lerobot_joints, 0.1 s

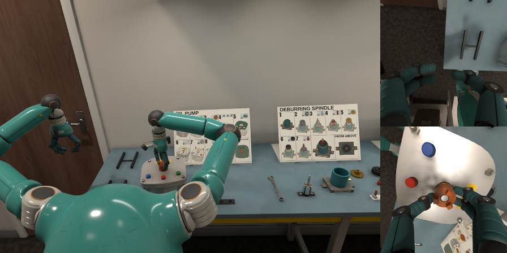R joints 114 53 -66 106 100 -98 51, 460 -70 159, 3 0 -100, 87 49 3, 30, tips 0 -23 144, 12 25 146, -12 23 146. L joints 104 92 -48 106 -70 111 -44, 437 335 251, 1 -1 -100, 0 -100 1, 26, tips 0 22 129, 12 -21 130, -12 -21 131. Torso joints 404. Base. Camera -464 -270 828, 89 6 -46, 4 -100 -6
{"right_j1.pos": 114.5, "right_j2.pos": 52.8, "right_j3.pos": -65.7, "right_j4.pos": 106.2, "right_j5.pos": 99.8, "right_j6.pos": -97.8, "right_j7.pos": 50.6, "right_grip.pos": 24, "right_thumb_x.pos": 0.0, "right_thumb_y.pos": -23.2, "right_thumb_z.pos": 144.4, "right_index_x.pos": 11.5, "right_index_y.pos": 24.9, "right_index_z.pos": 146.1, "right_middle_x.pos": -11.5, "right_middle_y.pos": 23.0, "right_middle_z.pos": 146.1, "left_j1.pos": 103.7, "left_j2.pos": 91.6, "left_j3.pos": -48.4, "left_j4.pos": 105.9, "left_j5.pos": -69.6, "left_j6.pos": 110.6, "left_j7.pos": -44.5, "left_grip.pos": 21, "left_thumb_x.pos": 0.0, "left_thumb_y.pos": 22.2, "left_thumb_z.pos": 129.1, "left_index_x.pos": 11.5, "left_index_y.pos": -20.9, "left_index_z.pos": 130.4, "left_middle_x.pos": -11.5, "left_middle_y.pos": -21.1, "left_middle_z.pos": 130.5, "t1.pos": 404.1, "forward.pos": 0.0, "left.pos": 0.0, "turn_left.pos": 0.0}

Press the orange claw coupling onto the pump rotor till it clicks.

{"right_j1.pos": 114.3, "right_j2.pos": 52.6, "right_j3.pos": -66.0, "right_j4.pos": 106.0, "right_j5.pos": 99.8, "right_j6.pos": -97.8, "right_j7.pos": 50.5, "right_grip.pos": 12, "right_thumb_x.pos": 0.0, "right_thumb_y.pos": 5.3, "right_thumb_z.pos": 131.8, "right_index_x.pos": 11.5, "right_index_y.pos": -0.1, "right_index_z.pos": 137.3, "right_middle_x.pos": -11.5, "right_middle_y.pos": 0.1, "right_middle_z.pos": 138.2, "left_j1.pos": 103.9, "left_j2.pos": 91.6, "left_j3.pos": -48.3, "left_j4.pos": 105.7, "left_j5.pos": -69.6, "left_j6.pos": 110.8, "left_j7.pos": -44.5, "left_grip.pos": 21, "left_thumb_x.pos": 0.0, "left_thumb_y.pos": 22.2, "left_thumb_z.pos": 129.0, "left_index_x.pos": 11.5, "left_index_y.pos": -20.2, "left_index_z.pos": 130.7, "left_middle_x.pos": -11.5, "left_middle_y.pos": -21.2, "left_middle_z.pos": 130.5, "t1.pos": 403.4, "forward.pos": -0.1, "left.pos": 0.0, "turn_left.pos": 0.0}
